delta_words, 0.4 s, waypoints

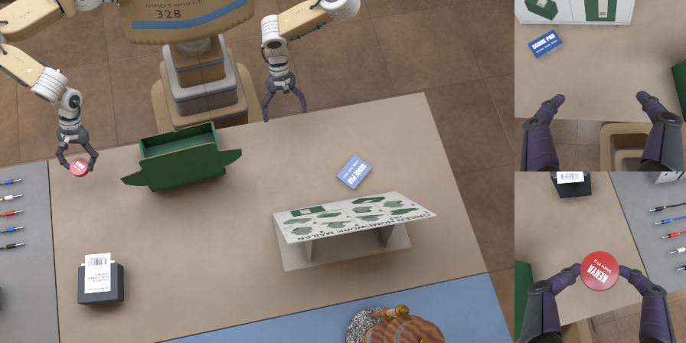R -540 1409 504, -5 82 -57, -100 0 9, 51, tips 0 -35 146, 0 33 146. L 104 1409 689, 15 82 -55, -96 0 -26, 110, tips 0 64 146, 0 -63 147. Base. Camera 1545, 1 94 33, 100 -1 0

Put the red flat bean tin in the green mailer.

R right 150 down 5 away 32 ccw 9 close 15t500517496i500478494 L right 1t500500500i500499500 B500500500
